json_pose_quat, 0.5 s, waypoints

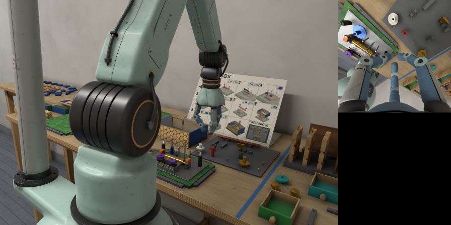R 468 81 137, 0 -1 -100, 28 -96 1, 17, tips 0 -17 146, 14 8 147, -14 8 147. Base. Camera -289 -337 466, 75 59 -30, 62 -78 1
{"arm": {"position": [0.468, 0.081, 0.137], "rotation": [0.003, 0.990, 0.141, 0.001], "gripper": 0.017, "thumb": [0.000, -0.017, 0.146], "index": [0.014, 0.008, 0.147], "middle": [-0.014, 0.008, 0.147]}, "base": [0.000, 0.000, 0.000]}

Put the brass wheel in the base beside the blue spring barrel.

{"arm": {"position": [0.515, -0.015, 0.135], "rotation": [0.002, 1.000, 0.030, 0.001], "index": [0.013, 0.007, 0.147]}}
